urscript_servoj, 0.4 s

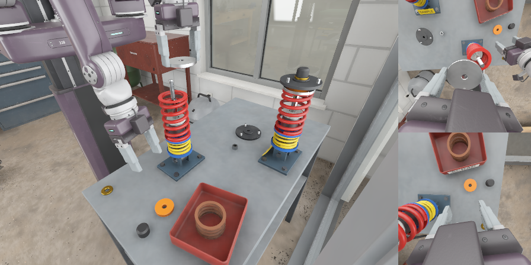R joints -12 43 46 77 -4 -1 4, 478 -101 147, 26 6 -96, 21 -98 0, 66. L joints -15 18 32 92 0 38 0, 436 88 344, 0 0 -100, -26 -97 0, 80. Torso joints 828. Base. Camera 838 -279 479, -57 59 -57, 74 67 -4
servoj([-0.2064, 0.7475, 0.7986, 1.3516, -0.0702, -0.0238, 0.0623]) # right
rq_move(77) # right
servoj([-0.2636, 0.3141, 0.5525, 1.6079, 0.0007, 0.6646, 0.0043]) # left
rq_move(37) # left
set_torso([0.828])
set_base([0.000, 0.000, 0.0000])

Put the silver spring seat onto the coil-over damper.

servoj([-0.1574, 1.2954, 0.4690, 0.8500, -0.0132, 0.4906, 0.0093]) # right
servoj([-0.3724, 0.3961, 0.5298, 1.5240, 0.0062, 0.6868, -0.0045]) # left
rq_move(65) # left
set_base([0.000, 0.000, 0.0001])
